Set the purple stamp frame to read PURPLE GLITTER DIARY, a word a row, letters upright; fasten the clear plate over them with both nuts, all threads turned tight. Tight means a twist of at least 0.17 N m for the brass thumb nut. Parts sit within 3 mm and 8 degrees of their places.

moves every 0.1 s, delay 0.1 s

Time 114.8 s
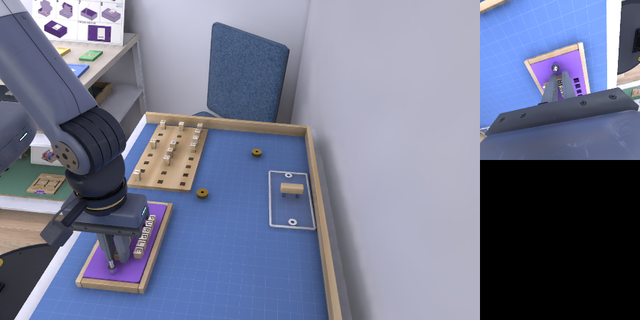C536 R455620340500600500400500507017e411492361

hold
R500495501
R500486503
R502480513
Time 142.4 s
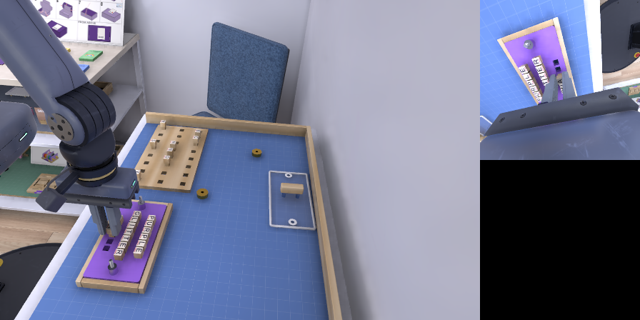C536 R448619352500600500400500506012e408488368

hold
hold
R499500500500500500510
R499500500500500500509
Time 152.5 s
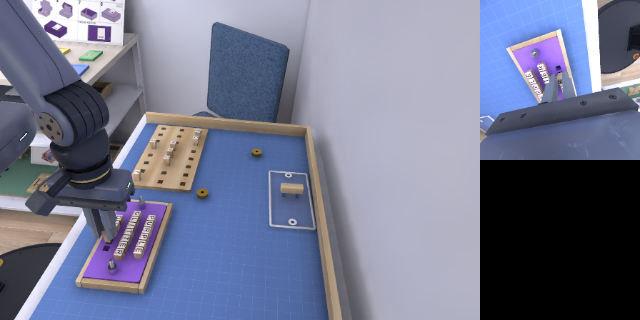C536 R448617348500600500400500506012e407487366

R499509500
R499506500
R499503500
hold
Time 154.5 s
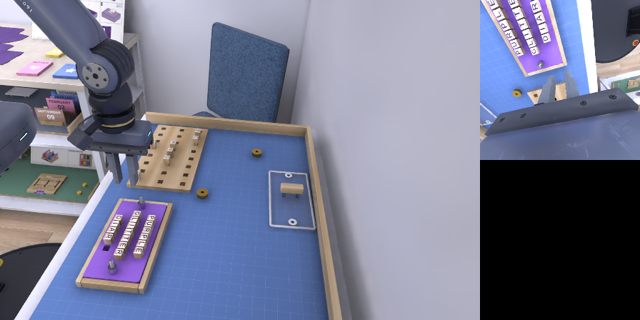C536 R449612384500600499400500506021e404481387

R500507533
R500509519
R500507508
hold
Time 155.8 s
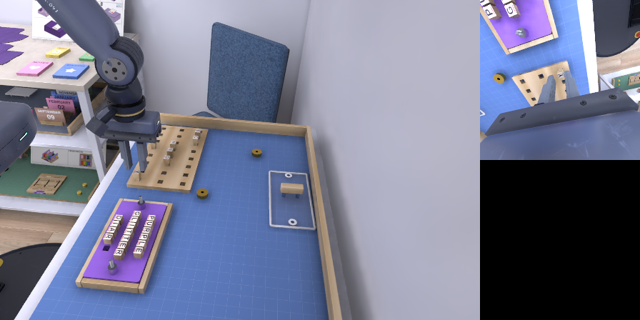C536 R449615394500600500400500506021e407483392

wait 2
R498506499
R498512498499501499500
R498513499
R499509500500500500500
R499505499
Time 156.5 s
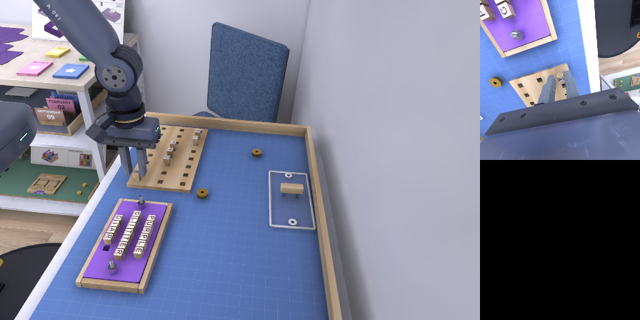C536 R449620394500600499400500507021e410486392

hold
hold
R500499500500500500479
hold
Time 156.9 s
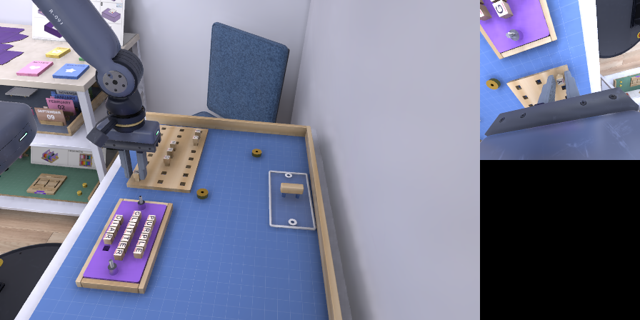C536 R449620394500600499400500507020e411486392

R499500500
hold
R499499499
R499492499
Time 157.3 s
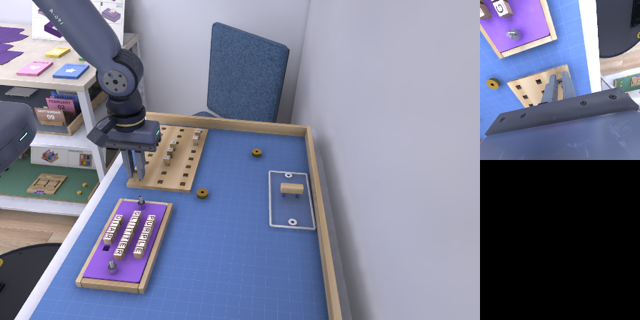C536 R449620394500600499400500507012e411486392

R500482499
R499472492
R499467482
R499474468
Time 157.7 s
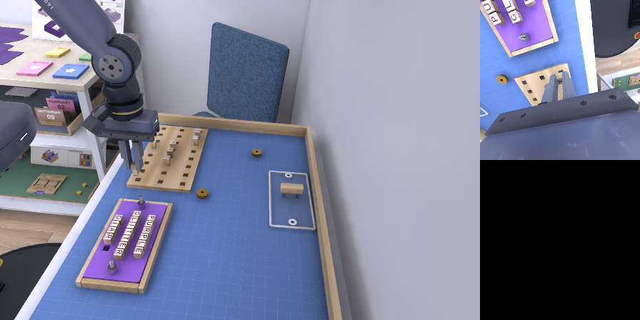C536 R449610390500600499400500507012e402480390

R499486456
R499495450500500500500
R499498449
R498500449
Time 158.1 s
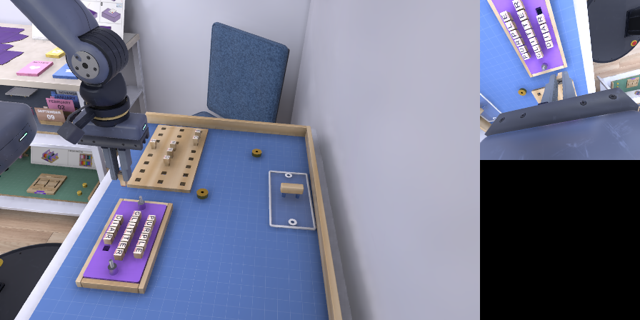C536 R448606370500600500400500506012e399479380

R498501449
R499504452
R499507456
R499511469
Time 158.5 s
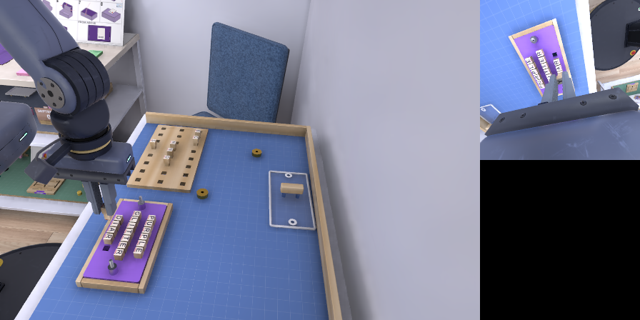C536 R447608349500600500400500506012e400482369

R500513484
R500509495
hold
hold
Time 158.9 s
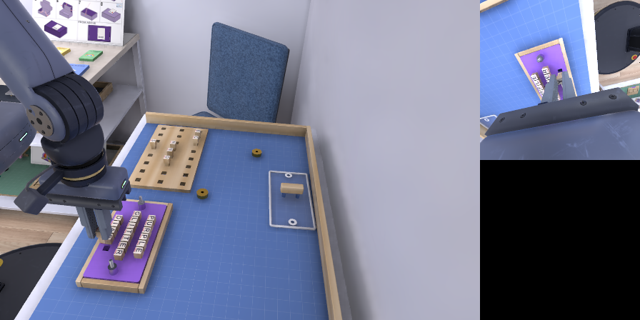C536 R447611344500600499400500506012e403484366

hold
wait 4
R499506500
R500511500
R500512500
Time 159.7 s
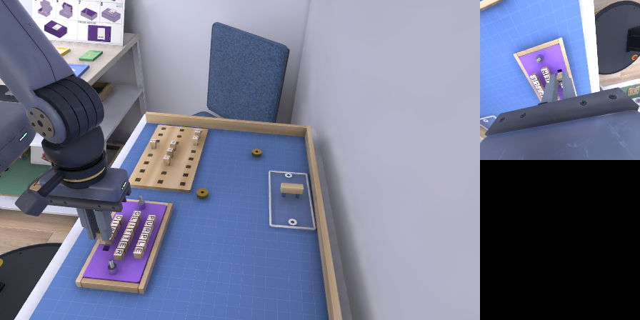C536 R447614345500600499400500507012e404485365

R500510500
R499510500
R499510500
R499509500
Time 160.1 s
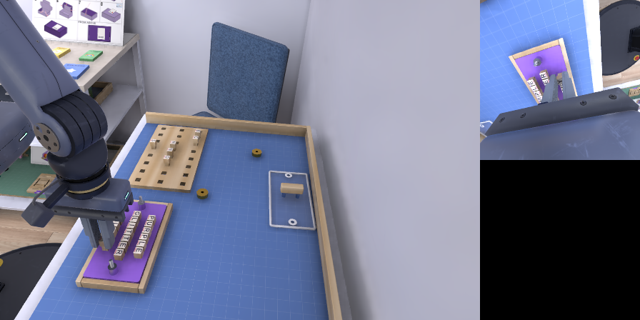C536 R448619345500600499400500506012e407488364

R499506500
R499503499
hold
hold
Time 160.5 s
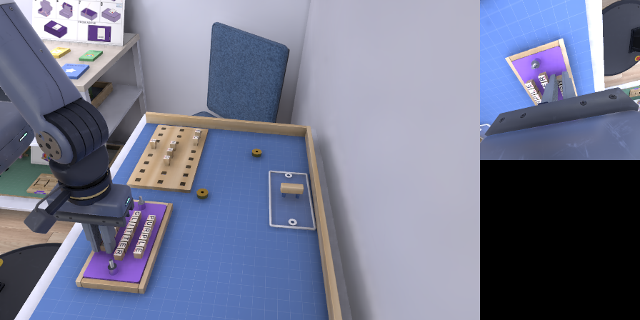C536 R448620344500600499400500506012e408489363

R499500500501500500510
R499500500501500500509
R500500500500500500500
hold
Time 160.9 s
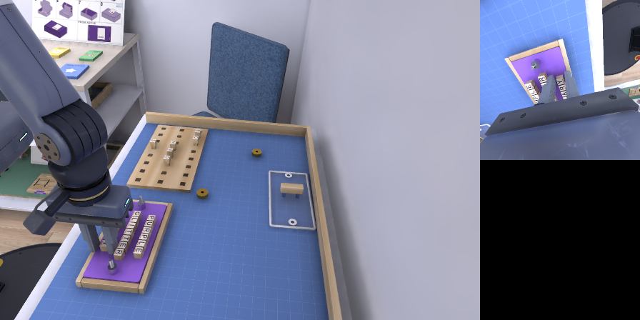C536 R448620344500600500400500507021e408489363

R500498500
R499491500
R499482500500501500500
R502469502500507499500
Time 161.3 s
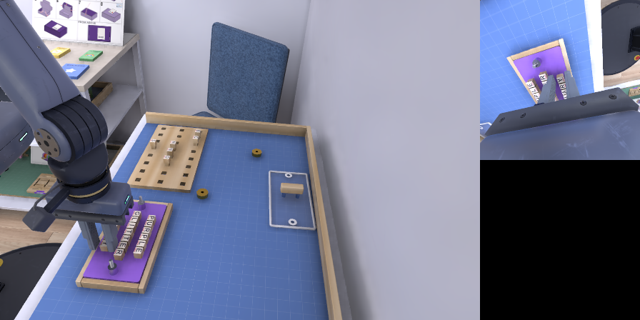C536 R448617344500600500400500507021e406487364

R507461504500514498500
R521467511500520498500
R536479518500523498500
R545490523501524497500
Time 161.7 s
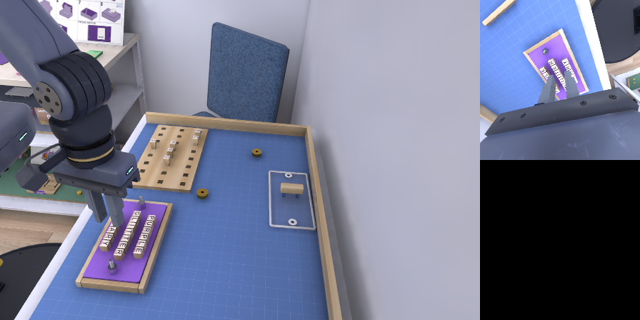C536 R457603349503600499406503534021e402482370

R546497524501524497519
R546500524501524497500
R546500523502524497500
R546499523502524497500
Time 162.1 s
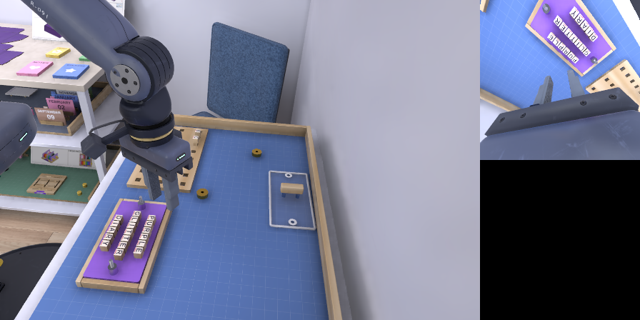C536 R477603359507600499424506565040e411488375

R546499523502524497500
R546500523502524496500
R547500524502524496500
R546499524503524497500
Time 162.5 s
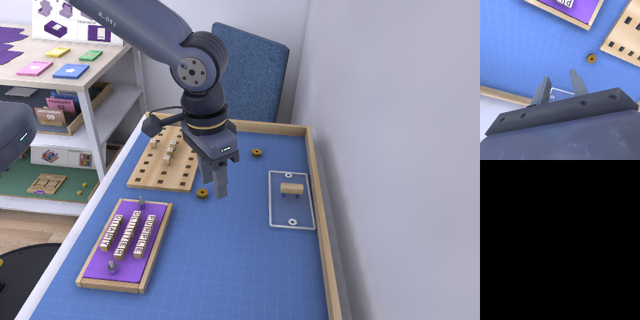C536 R498603369511599499453506588040e421498380

R546499523503524497500
R546500523503524496500
R546500523503524496500
R544500522504522497500
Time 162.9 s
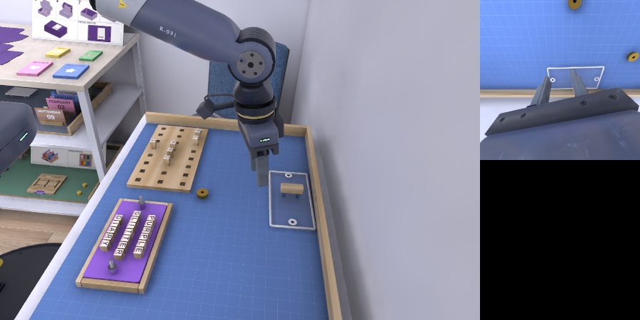C536 R519603379515599498487504599040e432512385

R541501520503519497500
R530504515502511497500
R518506510501504498500
R508503503
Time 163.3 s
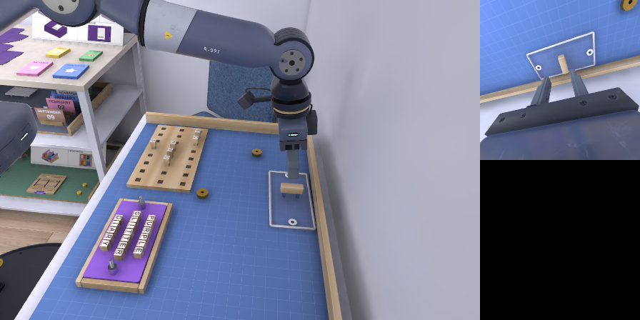C536 R532605386517599499506500600040e439529388

hold
hold
R499499500
hold
hold
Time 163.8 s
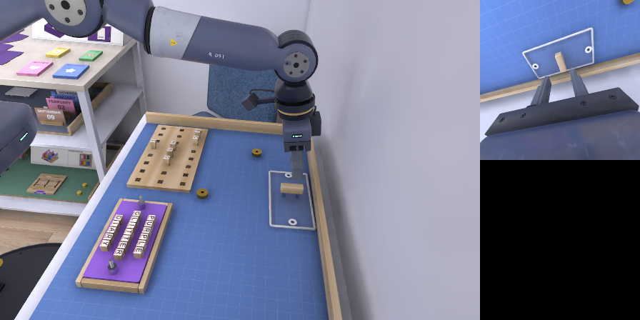C536 R533605387518598499505500600040e440530388

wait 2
R499505500
R500512501500499500500
R500522502
R500526502500499500500
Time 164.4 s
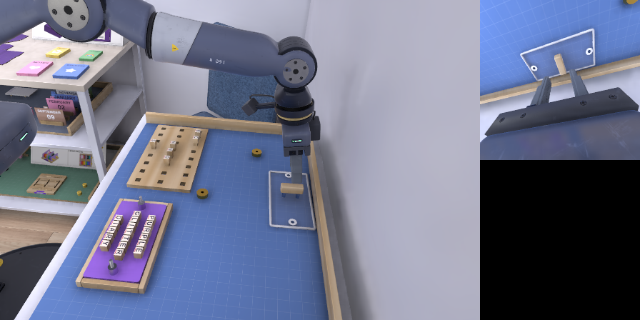C536 R533610387517598499505500600040e440533388

R500525502
R500520501
R499515500
R499510499
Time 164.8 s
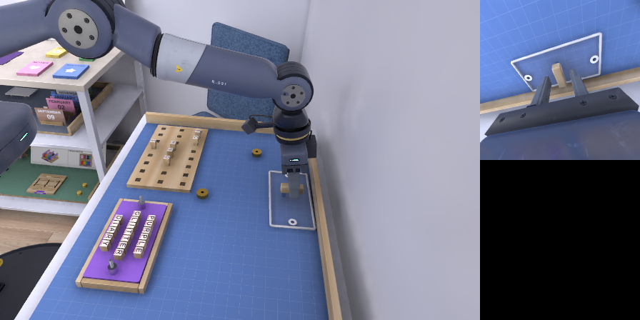C536 R534620388517598499504500600040e442539389

R499506499
R499501499
hold
R499498500500500500460
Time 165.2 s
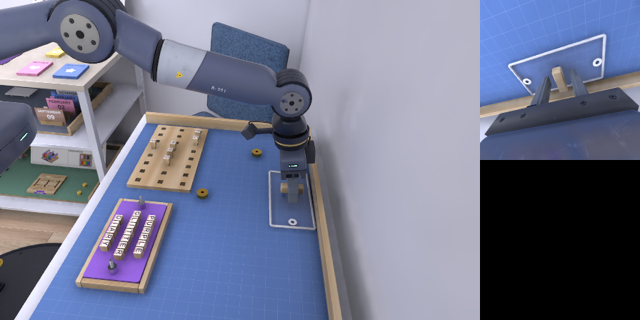C536 R533622387517598499504500600040e442540389

hold
hold
hold
hold
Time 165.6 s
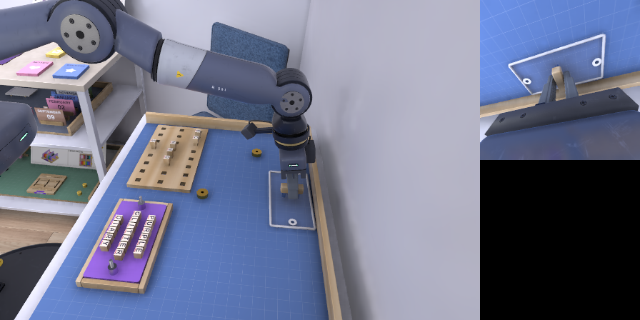C536 R533622388517599499504500600016e442540389

hold
R499498499
R499490499
R498480499
R496466498
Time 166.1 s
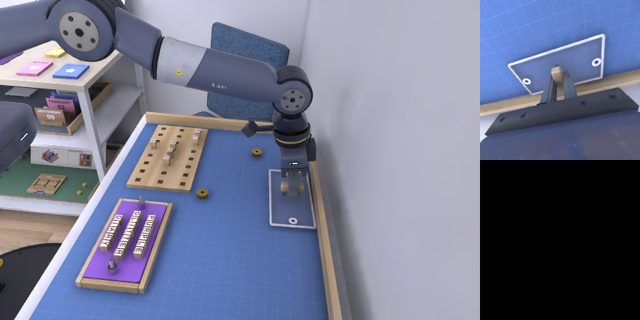C536 R533618387517598499504500600015e441537389

R491459496
R477466490
R463480483
R455490479
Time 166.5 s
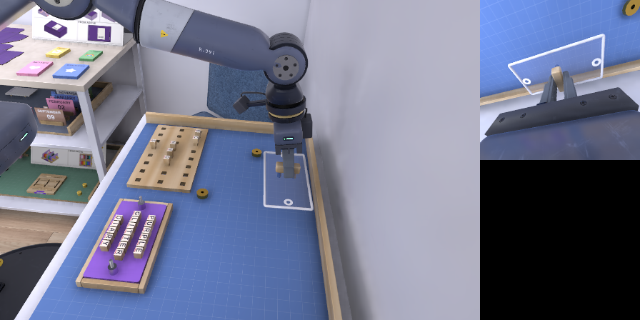C536 R524605384518598499504501600015e435517387

R452496477
R450499478
R450499477500501501500
R450499477
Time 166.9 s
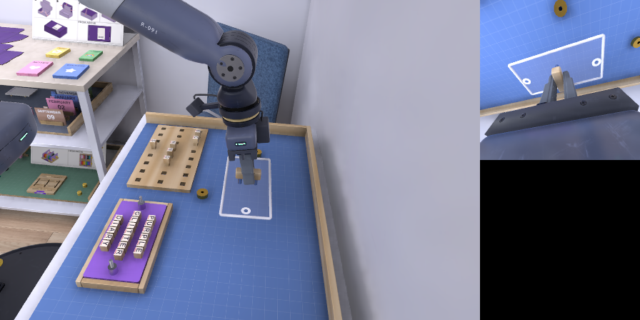C536 R504604374518598499505500600015e423499382

R450500477
R451499478
R451499478500501500500
R450499478
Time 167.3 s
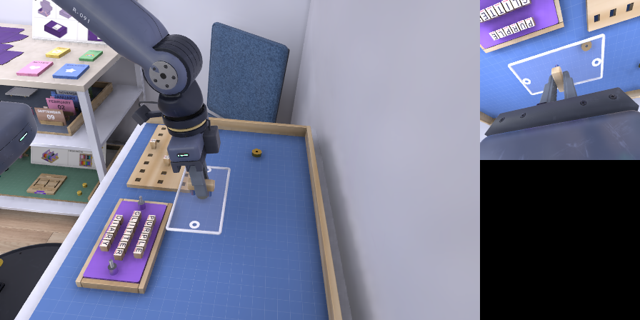C536 R482604364518598499505500600015e411488377

R451499478
R453500478
R455502479
R466506484
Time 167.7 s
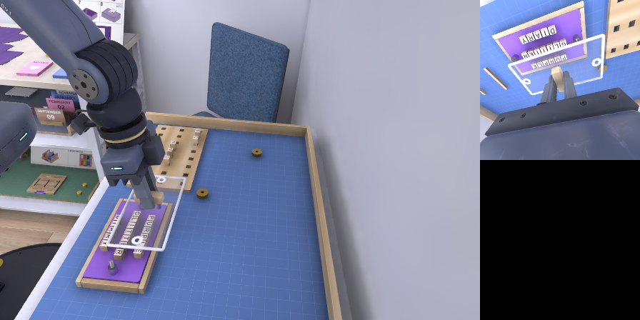C536 R462604355518598499506500600015e401481373

R478510490
R490508495500501501500
hold
R499500500500500500500
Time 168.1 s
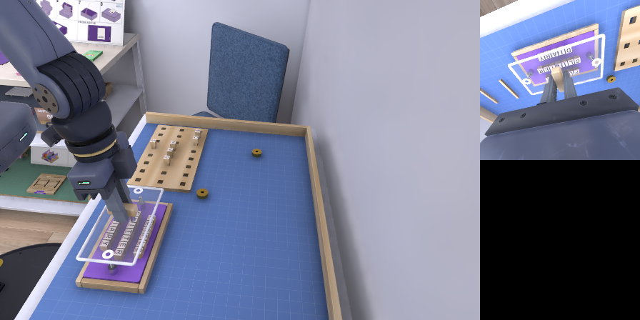C536 R456607353517599499506500600015e400481371

hold
hold
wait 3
R501501499
R502504499
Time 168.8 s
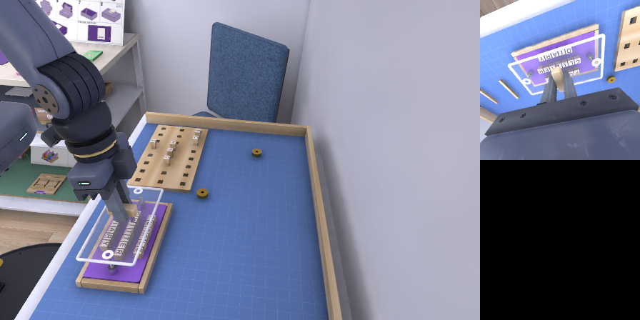C536 R456608353517599499506500600015e400481371

R501506499
R500507500
R499508500
R499509500
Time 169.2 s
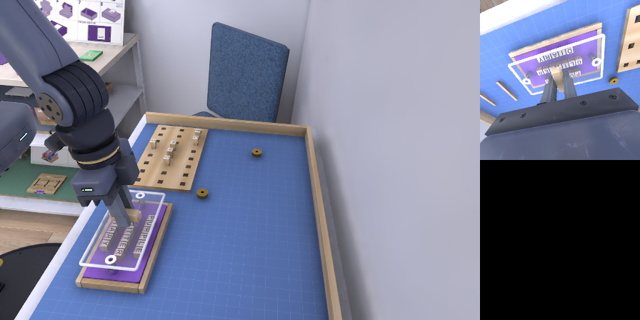C536 R457611352517599499506500600015e403483370

R499507499
R499505500
R499503500
hold
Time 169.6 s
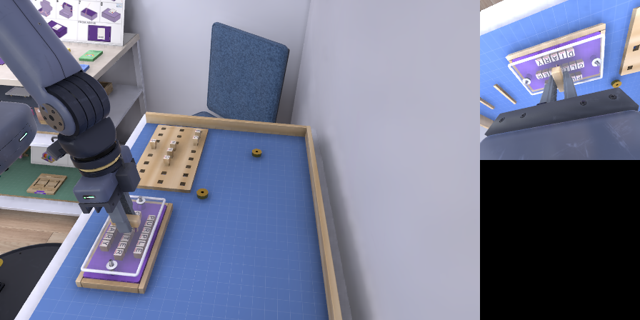C536 R457614352517599499506500600015e404484369

hold
R500501500500500500521
hold
hold
R499499500
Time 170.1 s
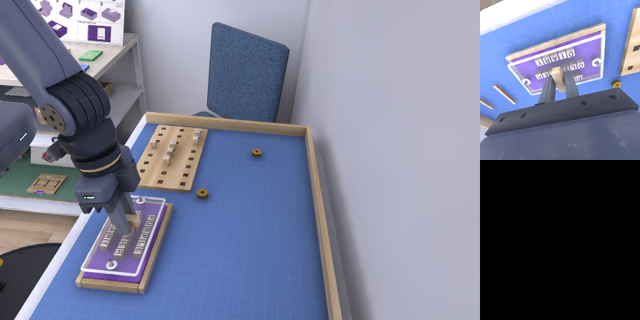C536 R457614352517599499506500600029e405484369

hold
hold
R500495500
R500486500
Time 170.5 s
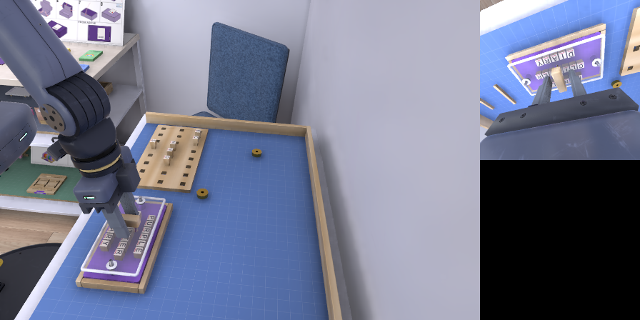C536 R457614352517599499506500600036e404484369

R504479506499496500500
R513475517498488501500
R522480528498481503500
R528490536497477503500
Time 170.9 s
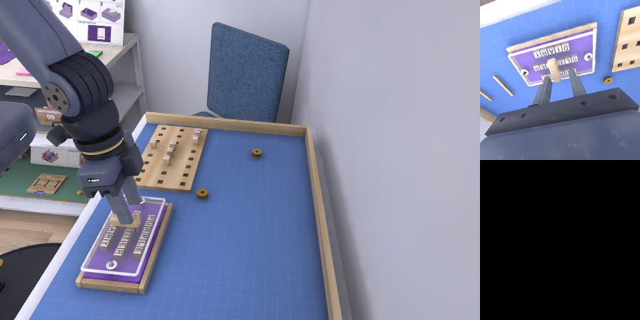C536 R461605357516599499494502600036e401481375

R532498541497476503500
R533500541497476503500
R532500541498476503500
R532500541498476502500
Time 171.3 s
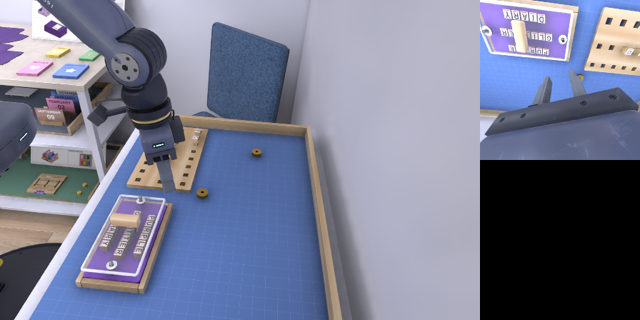C536 R475604374511599499459506591036e410486383

R533500541498476502500
R532500541498476502500
R532499541499475502500
R532499541499476502500
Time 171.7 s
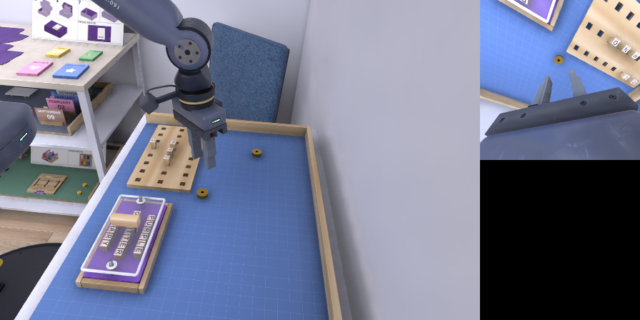C536 R489604393508600499429506570036e419494392

R533500541499476503500
R533500541500476503500
R532500540500476502500
R533500541500475502500
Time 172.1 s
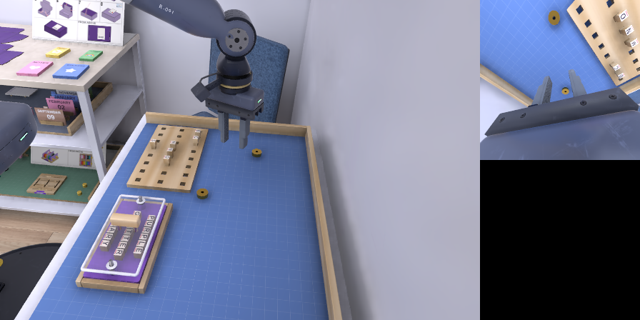C536 R504604410503600500408503540036e429508401

R528508536500477502500
R521523526501481501500
R512529515501487500500
R505525505500494500500
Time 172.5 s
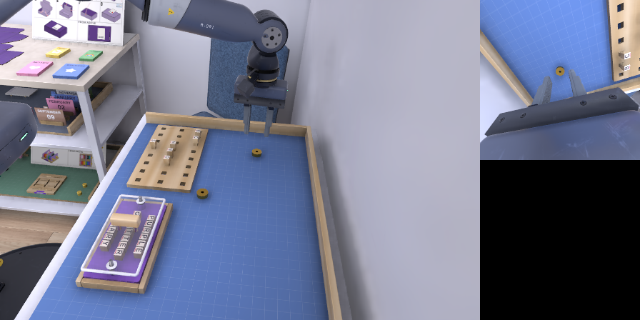C536 R515611424500600500400500509036e437527407

R501516501
hold
hold
hold
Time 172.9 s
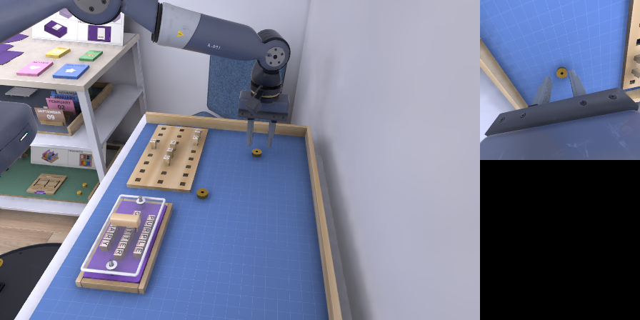C536 R516617425500600500400500506036e438531408

hold
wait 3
R498504500
R497509502
R497514502
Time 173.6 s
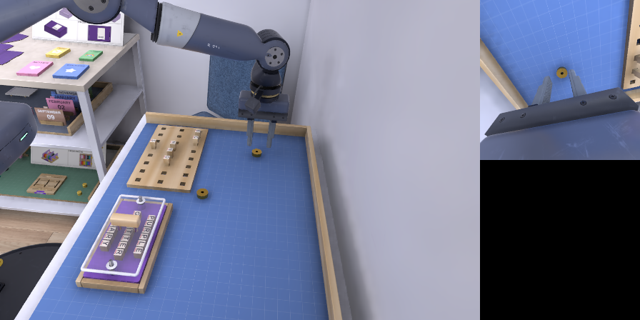C536 R516618425500600500400500506036e438531408

R498515501
R499514499
R499510499501500499464
R499504499
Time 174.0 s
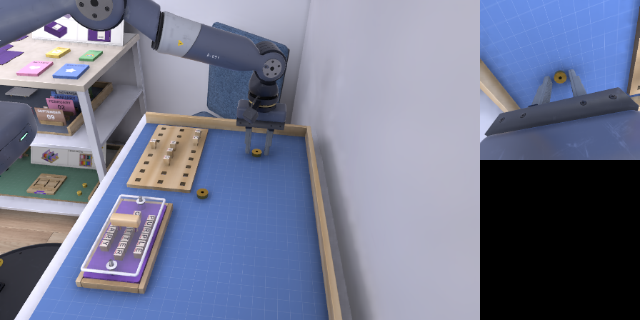C536 R515625426500600500400500506036e439534409

R499500499500500500500
hold
hold
hold
